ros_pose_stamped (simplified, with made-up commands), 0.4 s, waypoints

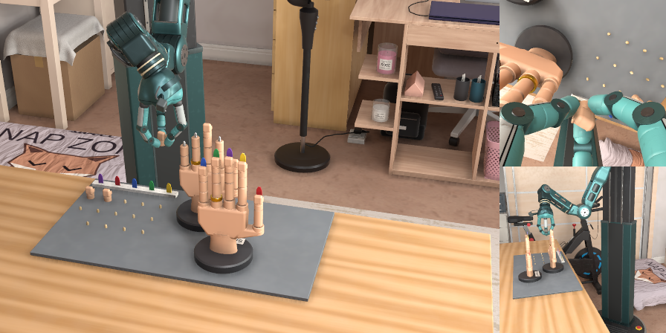R 414 -249 1057, 0 0 -100, -78 -62 0, 11, tips 0 -12 151, 13 7 151, -12 7 150. Base. Camera 1778 -823 1792, -76 44 -48, 50 87 1
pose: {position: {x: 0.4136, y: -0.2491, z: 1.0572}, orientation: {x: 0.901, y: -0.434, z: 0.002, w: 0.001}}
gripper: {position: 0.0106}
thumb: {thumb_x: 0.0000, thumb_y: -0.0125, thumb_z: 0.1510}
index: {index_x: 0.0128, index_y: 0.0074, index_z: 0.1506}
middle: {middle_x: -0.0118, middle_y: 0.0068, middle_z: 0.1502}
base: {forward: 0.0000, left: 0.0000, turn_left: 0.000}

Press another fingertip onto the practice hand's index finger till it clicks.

pose: {position: {x: 0.4694, y: -0.1925, z: 1.1279}, orientation: {x: 0.862, y: -0.507, z: 0.003, w: 0.003}}
gripper: {position: 0.0000}
thumb: {thumb_x: 0.0000, thumb_y: 0.0070, thumb_z: 0.1399}
index: {index_x: -0.0107, index_y: -0.0063, index_z: 0.1343}
middle: {middle_x: 0.0117, middle_y: -0.0073, middle_z: 0.1335}
base: {forward: -0.0001, left: 0.0000, turn_left: 0.000}
